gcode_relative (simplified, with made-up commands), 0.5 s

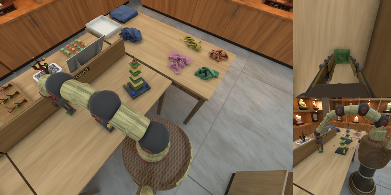R 779 -13 825, -1 0 -100, 100 -2 -1, 48. Base. Camera 11 131 1832, 21 -45 -87, -90 -43 1

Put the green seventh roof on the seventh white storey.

G91 G1 X-0.4 Y-0.3 Z-9.0 A0.0 B0.1 C0.3 S34.9
